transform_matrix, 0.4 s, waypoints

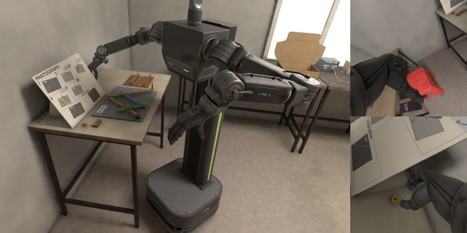R 298 -671 80, 0 0 -100, 99 -13 0, 35, tips 12 16 105, 20 63 105, 6 63 105, -8 34 56, -18 33 50. L 398 371 279, 0 0 -100, -87 50 0, 81, tips 13 10 103, 18 -89 104, 3 -90 105, -11 -90 102, -24 -88 86. Base. Camera 804 773 699, -56 -64 -52, -77 63 6
right matrix: 0.131 0.991 -0.001 0.298 0.991 -0.131 0.002 -0.671 0.002 -0.001 -1.000 0.080; gripper: 0.035; thumb: 0.012 0.016 0.105; index: 0.020 0.063 0.105; middle: 0.006 0.063 0.105; ring: -0.008 0.034 0.056; little: -0.018 0.033 0.050
left matrix: -0.498 -0.867 0.001 0.398 -0.867 0.498 0.000 0.371 0.000 -0.001 -1.000 0.279; gripper: 0.081; thumb: 0.013 0.010 0.103; index: 0.018 -0.089 0.104; middle: 0.003 -0.090 0.105; ring: -0.011 -0.090 0.102; little: -0.024 -0.088 0.086
base: 0.000 0.000 0.000

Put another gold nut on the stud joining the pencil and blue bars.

right matrix: 0.132 0.991 0.000 0.300 0.991 -0.132 0.001 -0.673 0.001 0.000 -1.000 0.012; gripper: 0.034; thumb: 0.012 0.016 0.104; index: 0.020 0.062 0.105; middle: 0.006 0.064 0.105
left matrix: -0.498 -0.867 0.000 0.398 -0.867 0.498 0.000 0.371 0.000 0.000 -1.000 0.279
